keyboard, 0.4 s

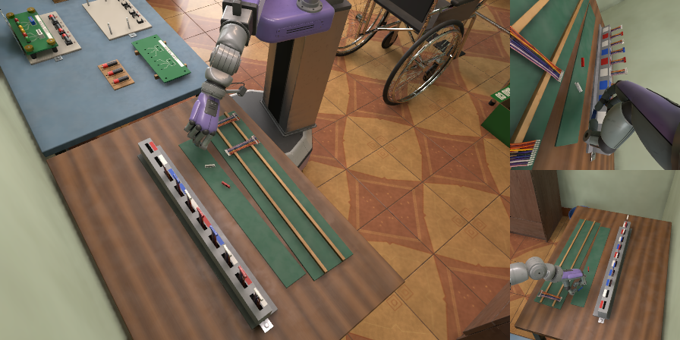R -113 741 619, -52 85 -10, 13 -3 -99, 4, tips 17 31 104, 18 65 106, 6 33 76, -8 29 69, -17 31 61. Base. Camera 1593, 6 81 58, 100 -7 0

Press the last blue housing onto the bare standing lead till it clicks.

> f23 s1 k2 j15 x4
